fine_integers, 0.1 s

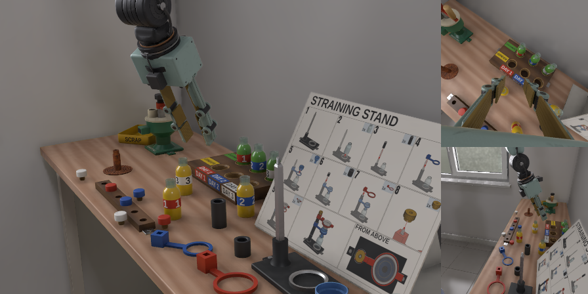R 813 458 153, 39 22 -89, 50 -86 1, 55. Base. Camera 230 -920 554, 40 87 -28, 90 -43 -5
81275,45810,15292,-28495,-7717,-6745,5513,0,0,0

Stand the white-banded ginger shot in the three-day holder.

78489,47435,14392,-28275,-8158,-6529,5513,-3,-21,0
